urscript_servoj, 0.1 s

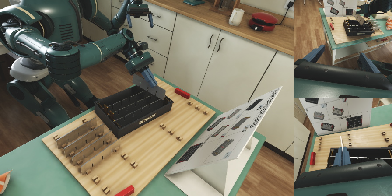R joints 98 33 -98 113 -136 96 102, 545 -154 165, 72 -31 -62, -39 -92 0, 2. L joints 18 45 24 130 -84 97 -14, 377 255 228, 46 -69 -56, -83 -55 0, 110. Torso joints 292. Base. Camera 625 -815 633, -11 77 -63, 96 24 12
servoj([1.7107, 0.5701, -1.7075, 1.9687, -2.3694, 1.6766, 1.7845]) # right
rq_move(251) # right
servoj([0.3156, 0.7856, 0.4257, 2.2729, -1.4596, 1.6914, -0.2501]) # left
rq_move(0) # left
set_torso([0.292])
set_base([0.000, 0.000, 0.0000])

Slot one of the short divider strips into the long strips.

servoj([1.6972, 0.4057, -1.7332, 1.8186, -2.3296, 1.7743, 1.9160]) # right
rq_move(255) # right
servoj([0.3075, 0.7806, 0.4291, 2.2741, -1.4626, 1.6908, -0.2562]) # left
set_torso([0.294])
set_base([0.000, 0.000, 0.0001])
